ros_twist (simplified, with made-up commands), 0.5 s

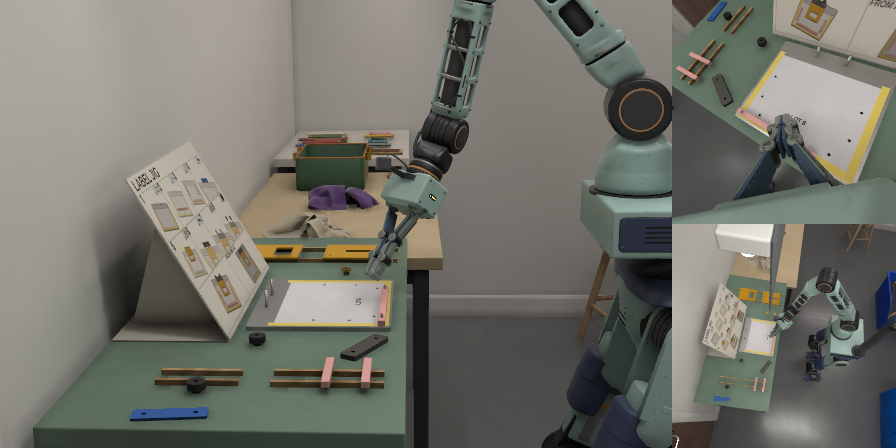R 480 60 71, 45 42 -79, 68 -73 0, 0. Base. Camera 424 1607 514, 8 -97 -23, -100 -7 -2

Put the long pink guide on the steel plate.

twist: {linear: {x: -0.006, y: 0.039, z: 0.000}, angular: {x: -0.13, y: 0.25, z: -1.01}}
gripper: {position: 0.000}
cmd_vel: {linear: {x: 0.000, y: 0.000}, angular: {z: 0.000}}
